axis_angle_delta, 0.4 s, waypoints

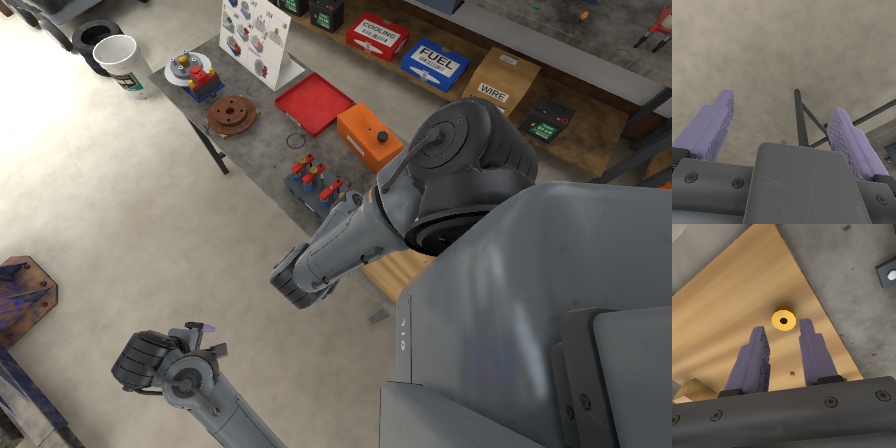R 69 -385 67, -16 5 -99, 45 -89 -12, 31. L 463 -7 302, 0 0 -100, 0 -100 0, 94. Base. Head -85 68. Camera 165 -57 1020, 3 -37 -93, -100 -9 0

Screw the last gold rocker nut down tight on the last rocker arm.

right position: -0.5 0.1 -1.4; rotation: 0.01 -0.21 0.98 44.6
left position: 0.0 0.0 0.0; rotation: -0.74 -0.67 -0.05 0.1
base: 0.0 0.0 0.0
